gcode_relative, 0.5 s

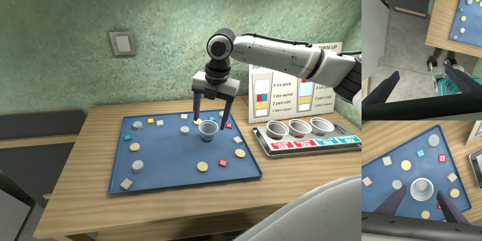R 467 -326 98, 0 0 -100, -83 -56 0, 87. L 342 278 426, 0 0 -100, 0 -100 0, 128. Base. Head -28 43. Camera 143 -39 493, 65 -34 -68, -47 -88 0

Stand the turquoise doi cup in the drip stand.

T1 G91 G1 X0.7 Y1.2 Z-29.7
